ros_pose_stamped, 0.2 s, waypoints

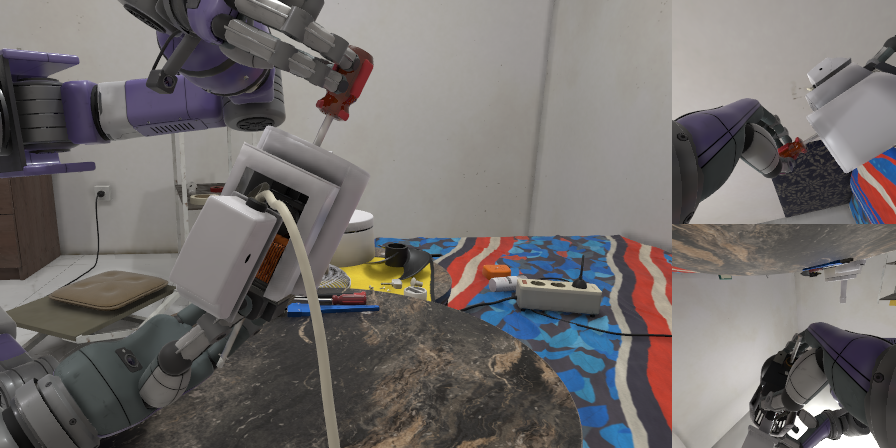R 701 108 240, 55 46 69, -41 88 -26, 75, tips 23 4 124, 21 95 125, 4 94 125, -13 93 122. L 732 165 402, 77 47 -43, -57 81 -12, 19, tips 14 -30 124, 23 -64 125, 6 -64 124, -10 -43 55. Camera 960 -124 375, -60 77 -23, 79 62 2
right_pose: {position: {x: 0.7012, y: 0.1077, z: 0.2397}, orientation: {x: -0.200, y: 0.336, z: 0.150, w: 0.908}}
right_gripper: {position: 0.0755}
right_thumb: {thumb_x: 0.0228, thumb_y: 0.0044, thumb_z: 0.1243}
right_index: {index_x: 0.0214, index_y: 0.0952, index_z: 0.1255}
right_middle: {middle_x: 0.0041, middle_y: 0.0945, middle_z: 0.1251}
right_ring: {ring_x: -0.0125, ring_y: 0.0934, ring_z: 0.1217}
left_pose: {position: {x: 0.7322, y: 0.1652, z: 0.4020}, orientation: {x: -0.287, y: 0.796, z: 0.110, w: 0.521}}
left_gripper: {position: 0.0191}
left_thumb: {thumb_x: 0.0139, thumb_y: -0.0298, thumb_z: 0.1240}
left_index: {index_x: 0.0231, index_y: -0.0638, index_z: 0.1249}
left_middle: {middle_x: 0.0059, middle_y: -0.0639, middle_z: 0.1244}
left_ring: {ring_x: -0.0101, ring_y: -0.0431, ring_z: 0.0553}

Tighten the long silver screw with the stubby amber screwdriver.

right_pose: {position: {x: 0.7019, y: 0.1084, z: 0.2429}, orientation: {x: -0.198, y: 0.335, z: 0.150, w: 0.909}}
right_gripper: {position: 0.0606}
right_thumb: {thumb_x: 0.0205, thumb_y: 0.0634, thumb_z: 0.1053}
right_index: {index_x: 0.0204, index_y: 0.0578, index_z: 0.1226}
right_middle: {middle_x: 0.0044, middle_y: 0.0751, middle_z: 0.1223}
right_ring: {ring_x: -0.0119, ring_y: 0.0852, ring_z: 0.1223}
left_pose: {position: {x: 0.7308, y: 0.1658, z: 0.3991}, orientation: {x: -0.199, y: 0.805, z: 0.003, w: 0.559}}
left_gripper: {position: 0.0042}
left_thumb: {thumb_x: 0.0179, thumb_y: -0.0457, thumb_z: 0.1191}
left_index: {index_x: 0.0224, index_y: -0.0545, index_z: 0.1223}
left_middle: {middle_x: 0.0056, middle_y: -0.0577, middle_z: 0.1220}
left_ring: {ring_x: -0.0101, ring_y: -0.0431, ring_z: 0.0552}
